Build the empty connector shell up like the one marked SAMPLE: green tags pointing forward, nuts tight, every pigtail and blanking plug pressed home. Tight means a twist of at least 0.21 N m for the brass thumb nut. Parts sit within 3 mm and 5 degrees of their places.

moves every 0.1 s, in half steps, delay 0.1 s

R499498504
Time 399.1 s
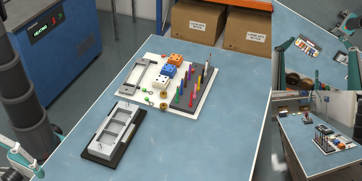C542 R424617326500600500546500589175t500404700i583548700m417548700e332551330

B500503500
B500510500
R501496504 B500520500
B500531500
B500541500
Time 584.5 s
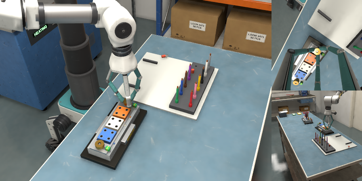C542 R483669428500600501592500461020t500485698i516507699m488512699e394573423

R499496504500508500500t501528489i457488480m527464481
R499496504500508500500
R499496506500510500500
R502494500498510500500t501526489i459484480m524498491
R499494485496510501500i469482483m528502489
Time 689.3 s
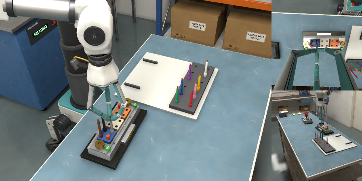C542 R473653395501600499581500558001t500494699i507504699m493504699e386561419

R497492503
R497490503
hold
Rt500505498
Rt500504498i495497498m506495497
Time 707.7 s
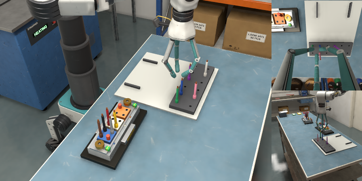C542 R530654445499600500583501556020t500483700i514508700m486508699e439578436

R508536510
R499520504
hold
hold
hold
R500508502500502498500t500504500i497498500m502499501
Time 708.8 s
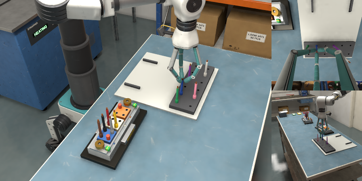C542 R532662446501600500583499555005t500492700i507505700m491505700e440581438

Rt500501499i500499499m501499499
R500496502t500505498i495496498m505497498
R500474502e500486492
R496450501i494496498e496476483
R476428488498502500500t500503499i495497498
R451424474
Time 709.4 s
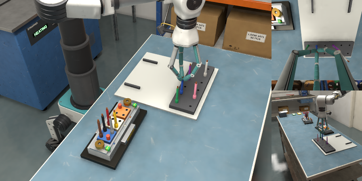C542 R531659445501600500583499555002t500494700i507504700m493504700e439579437

R415432452500506500500
R390446436500508500500
R374462428501510502500
R370472425501508502500
R368480424501508502500
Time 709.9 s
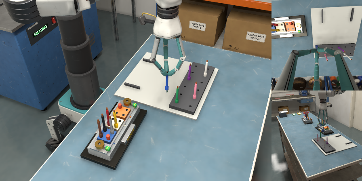C542 R514646435501600499586499552002t500494700i507505700m493504700e422574426

R368484424500508502500
R368486424500510500500
R370490425500510500500
R381498432m505499498e390444487
R399506442501506502500e409450494
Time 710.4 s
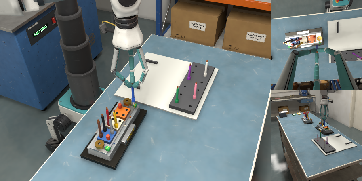C542 R486643418501600500589499546002t500494700i507504700m493504700e394565420

R435520463
R465530483
R488528497
R498518501
hold
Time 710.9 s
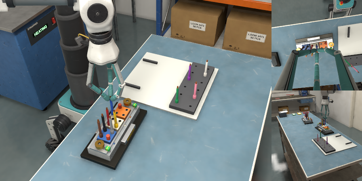C542 R472648410500600500590500543002t500494700i507504700m493505700e382559419

hold
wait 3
R497496503
R495496505
R495500505
R497506503
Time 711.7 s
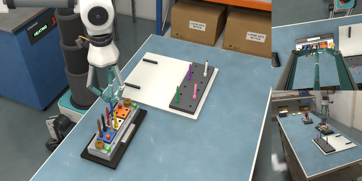C542 R472649410500600500590500543002t500494700i507504700m493505700e382560419

R497512503
R500512502
R500508502
Ri494498498m504498499
hold
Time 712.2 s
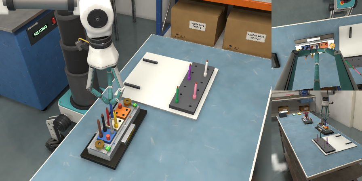C542 R472650410500600500590500543002t500494700i507505700m493505699e382560419

hold
R498510501t500505498i491494496m508496497
R498518500t500506498i490494496m509495497
R498526500
R500526502
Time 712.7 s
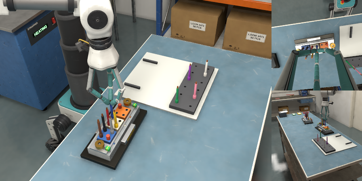C542 R472652410500600500590500543001t500495699i506504699m493504699e382561419

R499524504m509496497
R497520505
R497502503
R497490503
R497488503
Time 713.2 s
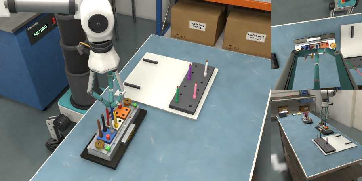C542 R472653410500600500590500543001t500495699i506504699m493504699e383561420

hold
Rt500503499i492497497m507497498
Rt500504499i492496497m508497497
Rt500505498i491496496m509496496
Rt500504498i493496497m507497497
Rt500501499i498499499m502499499
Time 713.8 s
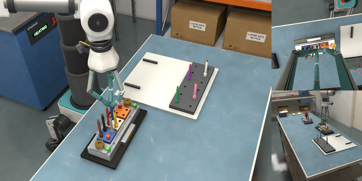C542 R472652410500600500590500543001t500495699i506504700m493504700e382561419

R500486502t500499500i501500500m499500500
R501468504t500498500i501501500m499501500
R504450507t500498500i501501500m498501500
R527452525498502500500t500497500i502501500m498502500
R554466548500506500500t500492500i507503500m494504500
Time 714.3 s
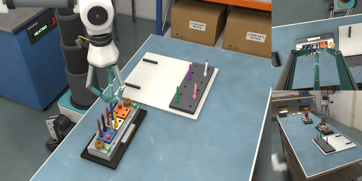C542 R473646410500600500590500543007t500492699i508506700m490506700e382559419

R589486575500508500500t500492500m495503500
R609498593500510500500
R621506602500510500500e617556518
R622510606500510500500e624550524
R623512604498510500500
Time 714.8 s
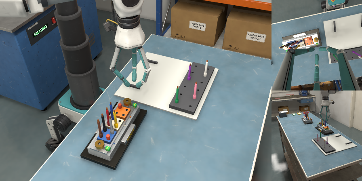C542 R495646428500600500593500537020t500484699i514508700m485509700e404570422

R623512604498510500500
R623514604498512500500
R623514604500512500500
R623518604500512500500
R621518604500510498500
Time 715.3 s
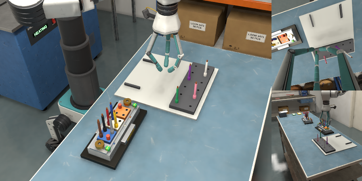C542 R519649448499600500595501530020t500484699i514508700m485509700e427577430

R612524597499510498500
R598530586499508498500
R568536558e565508555
R537540534
R512532511
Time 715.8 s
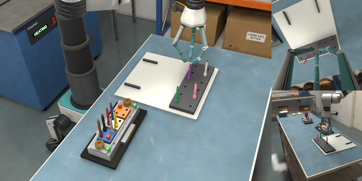C542 R541656465499600500597501524020t500484699i514508700m485509700e450582446

R499520504
hold
hold
hold
R499506504t500502500i497498499m503498499
R497516503t500505500i495497499m505497499
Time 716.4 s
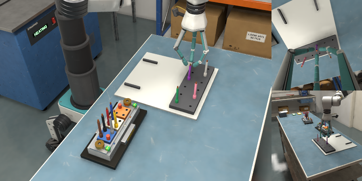C542 R541659466500600500597500524020t500484699i514508700m485509700e451583448

R497516503i495497500m505497500
Rt500505500i496498500m504498500
R500500502t500505500i496498500m504498500
Rt500505500i496498500m504497500
Rt500501500i496498500m504497500
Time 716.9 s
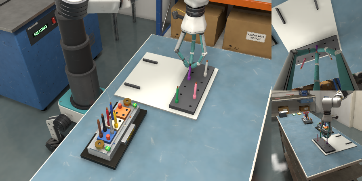C542 R541662466500600500597500524005t500491699i508505699m492505699e451584448

R500494502t500503498i497498498m504498498
R500474502
R496448499500502500500t500503499
R478428482t500502500i497498499m503498499
R452424459500504500500
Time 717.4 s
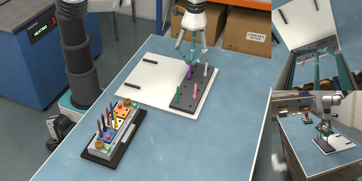C542 R541657466500600500597500524003t500492699i507504699m493505699e451583447

R422436431500506500500
R402450412500506500500
R388466401500506502500
R386474396500508502500e383472430
R384480395501508502500
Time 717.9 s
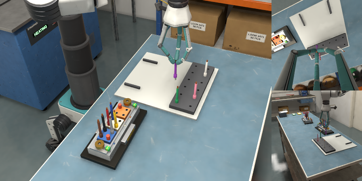C542 R523646449501600499598499520003t500492699i507504699m493505699e435579434

R384484395501508502500
R384486395501508502500
R384488395500508502500
R384488395500508500500
R385492398500506500500
